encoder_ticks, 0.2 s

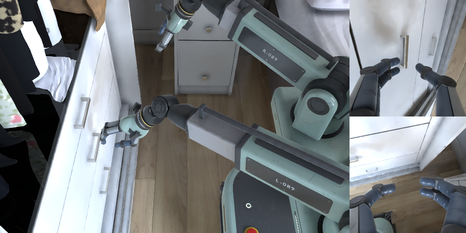R joints 38 105 23 12 -76 63, 511 -462 629, 49 -12 -86, -19 -98 3, 45, tips 0 -32 130, 12 30 131, -12 30 131. L joints -37 82 127 -34 -49 52, 655 -157 481, 71 0 -71, -71 0 -71, 33, tips 0 25 145, 12 -24 147, -12 -24 147. Torso joints 219. Camera 437 457 1383, 2 -62 -78, -100 -2 -1
2475,3237,23,2185,1181,2766,45,0,-32,130,12,30,131,-12,30,131,1626,2983,127,1658,1489,2642,33,0,25,145,12,-24,147,-12,-24,147,219

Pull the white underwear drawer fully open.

2475,3237,23,2184,1180,2766,46,0,-32,130,12,31,131,-12,31,131,1642,2957,151,1654,1520,2646,30,0,24,146,12,-23,147,-12,-23,147,219
